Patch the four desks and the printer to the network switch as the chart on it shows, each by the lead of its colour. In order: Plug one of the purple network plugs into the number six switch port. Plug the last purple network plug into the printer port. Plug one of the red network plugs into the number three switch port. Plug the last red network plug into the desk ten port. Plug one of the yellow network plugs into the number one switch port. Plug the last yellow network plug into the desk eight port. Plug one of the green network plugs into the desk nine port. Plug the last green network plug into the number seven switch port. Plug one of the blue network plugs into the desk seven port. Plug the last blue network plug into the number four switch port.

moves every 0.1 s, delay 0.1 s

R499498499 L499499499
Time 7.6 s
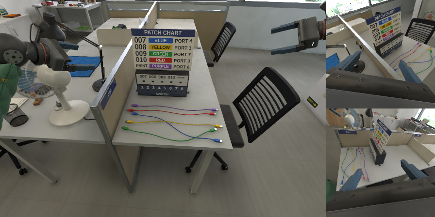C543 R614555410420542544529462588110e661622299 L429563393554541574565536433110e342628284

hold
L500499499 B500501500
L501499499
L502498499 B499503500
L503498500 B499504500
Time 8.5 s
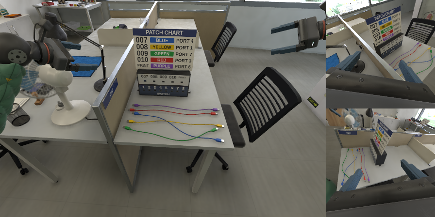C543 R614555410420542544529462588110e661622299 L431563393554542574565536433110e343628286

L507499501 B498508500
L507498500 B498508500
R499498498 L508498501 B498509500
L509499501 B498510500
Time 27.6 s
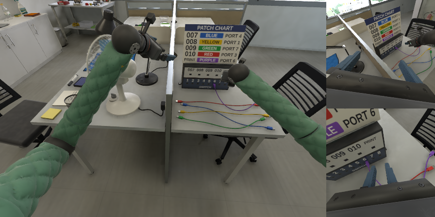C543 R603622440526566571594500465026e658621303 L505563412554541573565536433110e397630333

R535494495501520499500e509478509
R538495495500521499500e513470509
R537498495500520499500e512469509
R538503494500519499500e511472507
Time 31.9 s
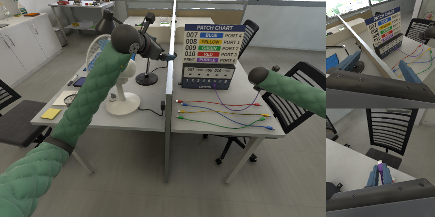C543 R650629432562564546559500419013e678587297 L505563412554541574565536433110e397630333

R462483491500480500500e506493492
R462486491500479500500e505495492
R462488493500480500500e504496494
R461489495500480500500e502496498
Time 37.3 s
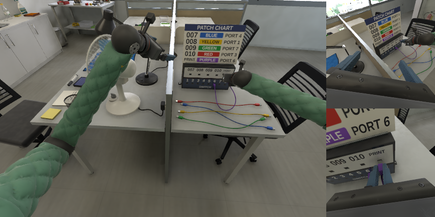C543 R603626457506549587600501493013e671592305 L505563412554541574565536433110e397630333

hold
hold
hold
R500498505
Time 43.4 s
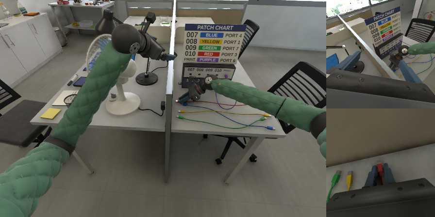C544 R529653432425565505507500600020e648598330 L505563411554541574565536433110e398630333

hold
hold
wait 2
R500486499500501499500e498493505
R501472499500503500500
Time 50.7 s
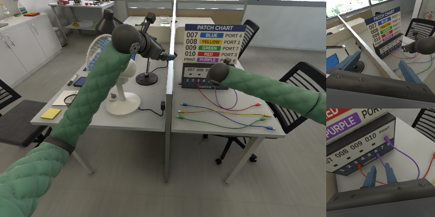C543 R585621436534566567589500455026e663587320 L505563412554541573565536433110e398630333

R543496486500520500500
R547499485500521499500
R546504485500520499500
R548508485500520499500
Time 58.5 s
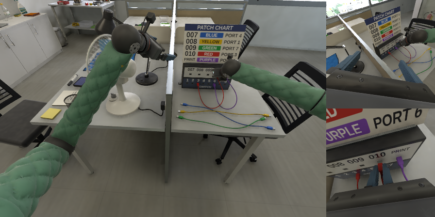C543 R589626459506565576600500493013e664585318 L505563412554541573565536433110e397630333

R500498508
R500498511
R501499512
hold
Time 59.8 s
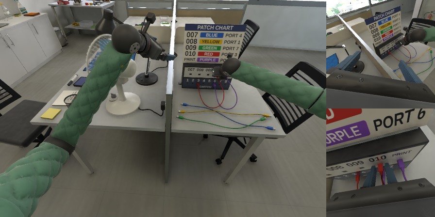C544 R590626461505567574600500493026e663585319 L505563412554542573565536433110e397630333

R499497498
R499497497
R497491489500499500500
R495483480500497500500e507493494
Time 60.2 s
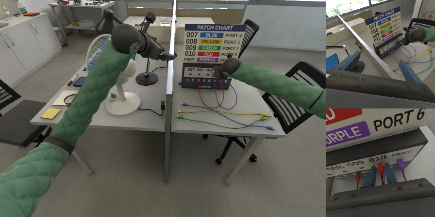C543 R590626461505567574600500493026e663585319 L505563412554541574565536433110e397630333

R489478469500492500500e513489488
R484477462500486500500e516488483
R480483463500482500500e515490483
R479489470500481500500
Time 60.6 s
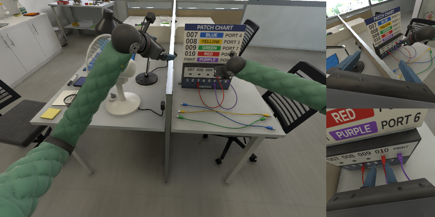C544 R586618450498567575600500503026e670580313 L505563411554541573565536433110e397630333

R479496475499480500500
R480498478499480500500
R479499480500480500500
R479499481500481500500
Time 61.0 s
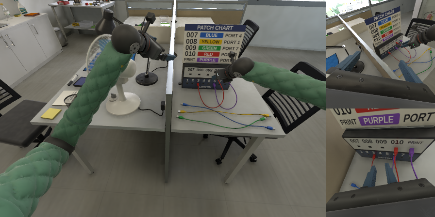C543 R577616439478567571595500531026e675577306 L505563412554541573565536433110e397630333

R479500481500480501500
R479501481500480501500
R480503482500481500500e499496503
R479504482500481500500
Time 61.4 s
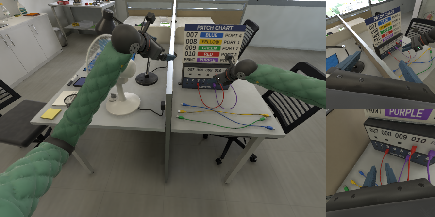C543 R569617432459567562583500556026e677575304 L505563412554541574565536433110e397630333

R479504481499480500500
R478506480499480500500
R478507482500481500500
R478509482500481500500
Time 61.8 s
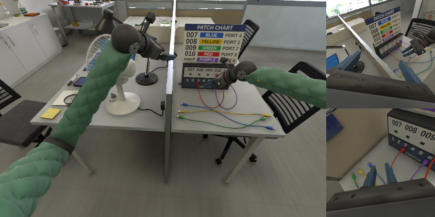C543 R561619424443567548564500576026e677574304 L505563412554541574565536433110e397630333

R478511481500481500500
R477514481500480500500
R477516482500480500500
R475519482499481500500
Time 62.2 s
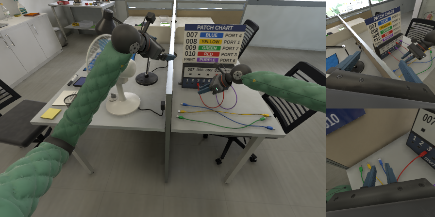C543 R552624417433567531541500591026e674578307 L505563412554541574565536433110e397630333

R473524482500482500500
R472529483500482500500
R474530487500486500500e479520519
R480526492500492499500
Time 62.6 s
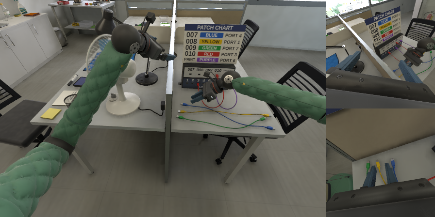C543 R541635410427567511515500599026e668586313 L505563412554541574565536433110e397630333

R486519495500496499500
R491513497500498500500
R496506499
hold
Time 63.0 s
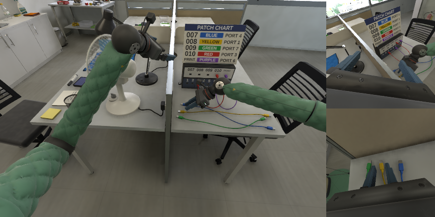C543 R535644408426567505507500600026e664591316 L505563412554541574565536433110e397630333

hold
hold
hold
R494507500
R489515500
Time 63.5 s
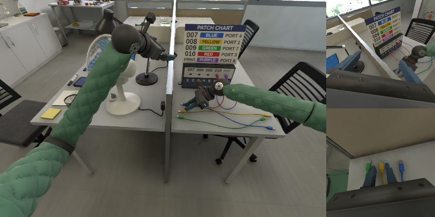C543 R534645408426567505507500600026e664591316 L505563412554541574565536433110e397630333

R490517499500501500500
R494512499
R498507499
R499503499
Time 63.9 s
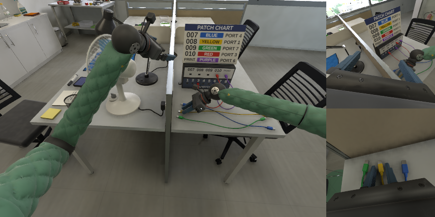C544 R531652408426567505508500600026e661595318 L505563412554542573565536433110e397630333

hold
hold
R499499500500500499474
hold
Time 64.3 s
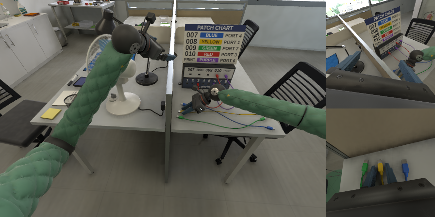C543 R531653408426567506508500600026e661595318 L505563412554541574565536433110e397630333

hold
hold
hold
hold
hold
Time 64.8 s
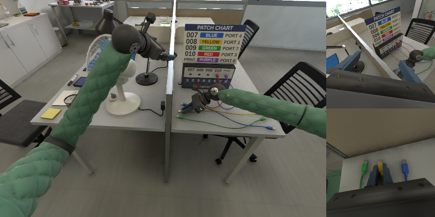C543 R531653408427568506508500600013e661595318 L505563412554541574565536433110e397630333

hold
R499486499500501500500
R500472500500503500500
R501459504501508500500
R502455508500513500500
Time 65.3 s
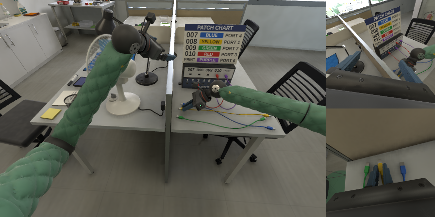C544 R531646409427568508511500599013e662593318 L505563412554541573565536433110e397630333

R503459511500517500500e506479502
R503470511500518500500
R504478512501519500500
R504484512500520500500
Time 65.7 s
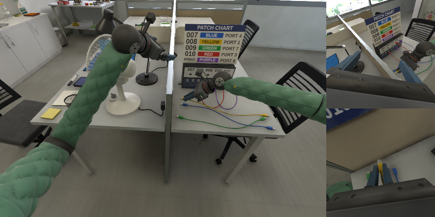C543 R533632413431568525534500594013e666584317 L505563412554541574565536433110e397630333

R503487512500520500500
R503489511500519500500
R503492511500520500500
R504493511501520500500
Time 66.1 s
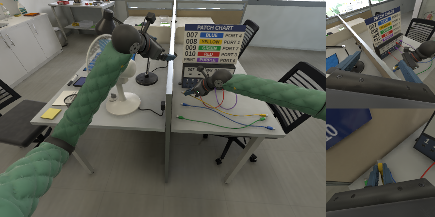C543 R535627419440568543559500581013e667581317 L505563412554541573565536433110e397630333

R503494512501520500500
R504494513500520500500
R503496513500520500500e487510512
R504497514500520499500
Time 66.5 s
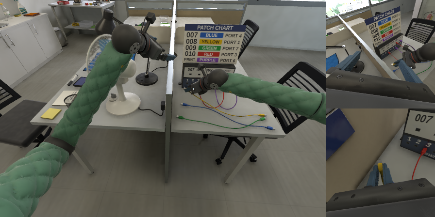C543 R537625424455567559579501561013e665584318 L505563412554541574565536433110e397630333

R504498515500520499500
R504500515500519500500
R504503517501519500500
R504507519500520500500
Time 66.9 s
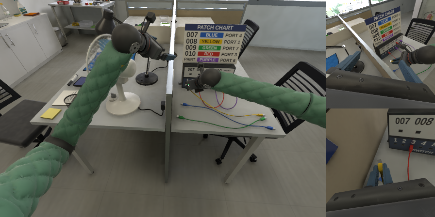C543 R539625431473567569593501537013e660588323 L505562412554541574565536433110e398630333

R505513522500520499500
R505517525500520499500e472517519
R506524532500519499500e468517521
R506528538500517500500e466518521
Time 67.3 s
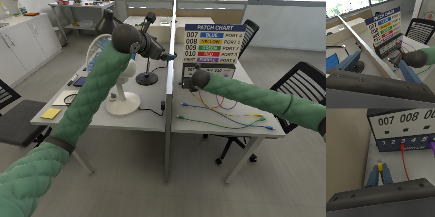C543 R541632441493568573600500509013e651595329 L505563412554542574565536433110e398630333

R505525535500512500500
R503518529501507500500
R502510521501503500500
R501506514
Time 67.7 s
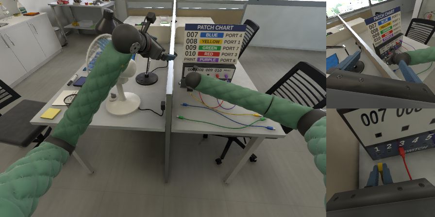C544 R544642455504568574600501493013e641600335 L505563411554542573565536433110e398630333

R500502507
hold
hold
hold
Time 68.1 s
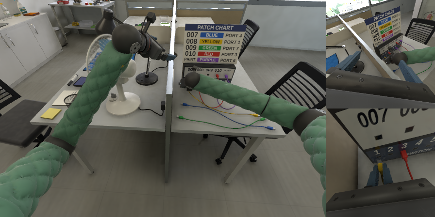C544 R544643458505567574600501493013e638601336 L505563411554541574565536433110e398630333

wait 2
R499498499500501499500
hold
R498497499500500500500
hold
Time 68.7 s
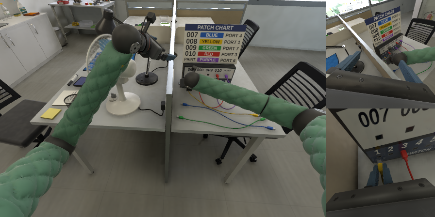C544 R544643458506567574600500492013e638601337 L505563411554541574565536433110e398630333

hold
R500499503
R500499506
R500498507
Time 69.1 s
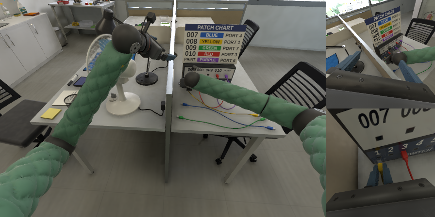C544 R544643459505568574600500493013e638601337 L505563411554541574565536433110e398630333

R500498506
R500498505
R500498504
hold
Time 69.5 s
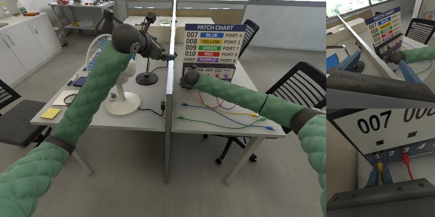C544 R544643462505568573600500493013e636601338 L505563411554541574565536433110e398630333

hold
hold
R500498505
R500498509
R500498511
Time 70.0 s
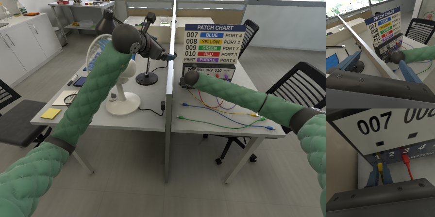C543 R544643463505568573600500493013e636601338 L505563412554541574565536433110e398630333

R500498511
R500498509
hold
hold
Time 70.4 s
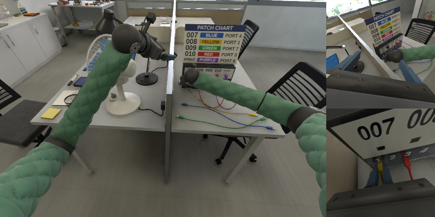C543 R544643465505569572600500493013e635601340 L505562412554541574565536433110e398630334

R500498503501500500500
R499498500500500500513e496498503
R499498499
hold
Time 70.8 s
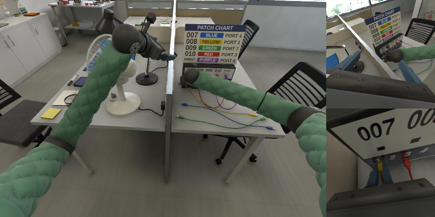C543 R544643465505570572600500493013e635600340 L505563412554542573565536433110e398630333

hold
hold
hold
R499497497
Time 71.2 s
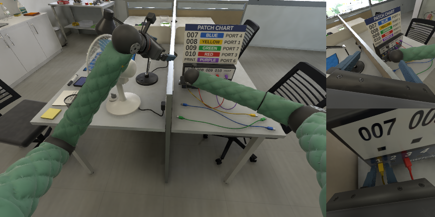C544 R544643464505569572600500493026e635600339 L505563411554541574565536433110e398630333

R499490489
R500481480500501500500
R503472470500504500500
R508466462500508500500
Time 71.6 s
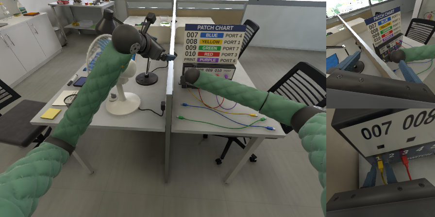C544 R544640460505569572600500492026e637599338 L505563411554541573565536433110e398630333

R514467460500512499500
R520471461500515499500e511493495
R522477466500518500500
R525482472500519500500
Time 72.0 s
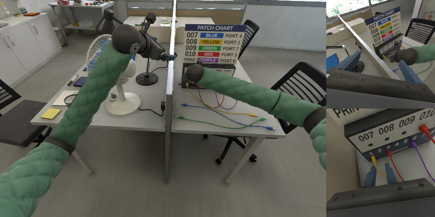C543 R550627445517569571597500477026e644596334 L505563411554541574565536433110e398630333

R525486476500520499500
R526489479500520499500e502491502
R526491481500520499500e503483504
R528492483500520499500e504479505
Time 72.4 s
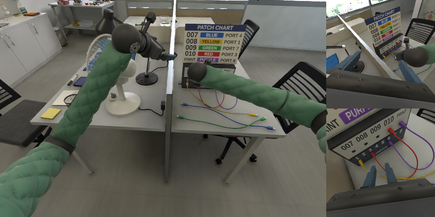C544 R560622434535568564587500452026e647594332 L505563412554541573565536433110e398630333

R526495483500519500500e503482504
R528496484500520500500e503481504
R529496484500520499500e502481504
R528497484500519499500e502484503
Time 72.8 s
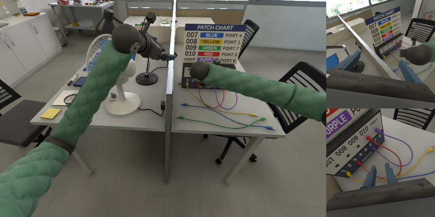C543 R572620428552568552571501429026e651585333 L505563412554541574565536433110e398630333

R528499483500520500500e504481502
R529500484500520500500e503477503
R530501484499519500500e505476501
R530503484499519500500e504477501
